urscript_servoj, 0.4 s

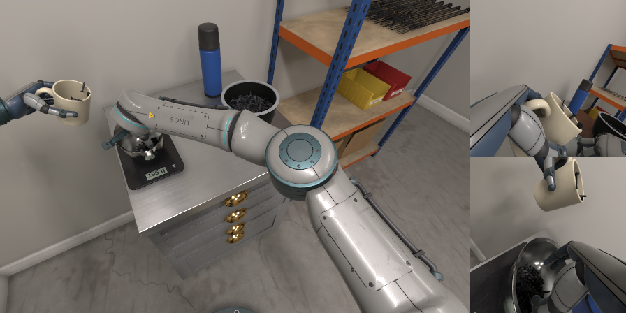R joints 100 -19 75 51 61 57 -158, 589 283 93, 19 -5 -98, 74 66 11, 58, tips 16 11 122, 25 83 123, 5 84 123, -8 32 77, -18 32 69. L joints 62 81 122 69 -13 -61 11, 609 441 200, 23 -86 -45, -97 -20 -11, 69, tips 15 -4 124, 20 -90 122, 4 -86 123, -13 -87 120, -28 -89 104. Torso joints 780. Camera 127 2 571, 64 2 -77, 3 -100 0
servoj([1.7403, -0.3356, 1.3094, 0.8847, 1.0568, 1.0006, -2.7572]) # right
rq_move(97) # right
set_thumb([0.016, 0.011, 0.122]) # right
set_index([0.025, 0.083, 0.123]) # right
set_middle([0.005, 0.084, 0.123]) # right
set_ring([-0.008, 0.032, 0.077]) # right
set_little([-0.018, 0.032, 0.069]) # right
servoj([1.0750, 1.4060, 2.1313, 1.2059, -0.2229, -1.0680, 0.1924]) # left
rq_move(65) # left
set_thumb([0.015, -0.004, 0.124]) # left
set_index([0.020, -0.090, 0.122]) # left
set_middle([0.004, -0.086, 0.123]) # left
set_ring([-0.013, -0.087, 0.120]) # left
set_little([-0.028, -0.089, 0.104]) # left
set_torso([0.780])

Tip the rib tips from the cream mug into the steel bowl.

servoj([1.7376, -0.3585, 1.2663, 0.8727, 1.0184, 1.0145, -2.7087]) # right
rq_move(94) # right
set_thumb([0.015, 0.011, 0.122]) # right
set_index([0.024, 0.085, 0.123]) # right
set_middle([0.006, 0.085, 0.123]) # right
set_ring([-0.008, 0.032, 0.078]) # right
set_little([-0.018, 0.032, 0.071]) # right
servoj([1.0763, 1.4084, 2.1315, 1.2095, -0.2255, -1.0672, 0.1947]) # left
rq_move(107) # left
set_thumb([0.020, -0.058, 0.106]) # left
set_index([0.021, -0.060, 0.121]) # left
set_middle([0.004, -0.068, 0.120]) # left
set_ring([-0.012, -0.082, 0.120]) # left
